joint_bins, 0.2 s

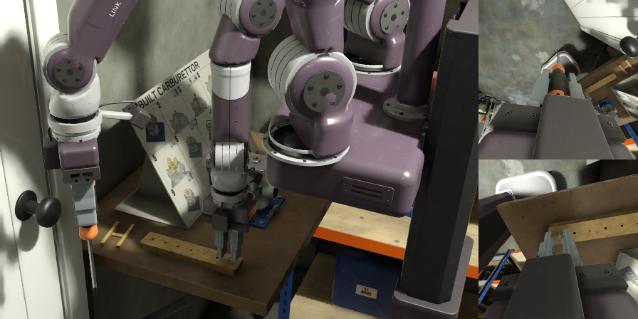R joints -54 51 49 81 -59 0 22, 239 56 48, -1 -1 -100, 100 0 -1, 19. L joints 38 6 38 102 0 34 0, 321 391 321, -1 0 -100, 61 -79 0, 32. Torso joints 879. Base. Camera -191 1050 852, 34 -81 -48, -92 -40 3

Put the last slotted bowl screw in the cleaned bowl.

128 134 132 119 128 128 127 51 128 128 128 128 128 128 128 63 128 128 128 128
